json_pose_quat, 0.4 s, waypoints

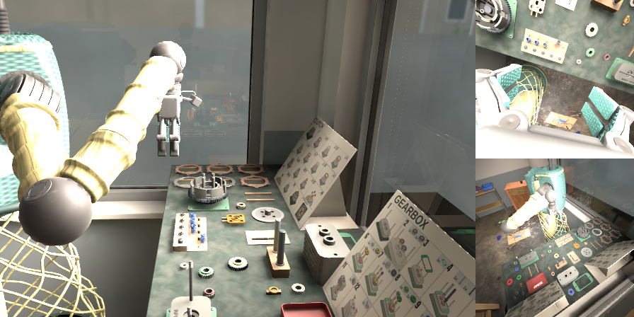R 361 -461 291, -1 -1 -100, -45 -89 1, 112. Base. Camera -70 -1436 640, 52 79 -33, 84 -54 3
{"arm": {"position": [0.361, -0.461, 0.291], "rotation": [0.004, 0.973, -0.232, -0.005], "gripper": 0.112}, "base": [0.000, 0.000, 0.000]}

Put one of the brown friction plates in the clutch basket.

{"arm": {"position": [0.452, -0.426, 0.291], "rotation": [0.016, 1.000, 0.001, -0.005]}}
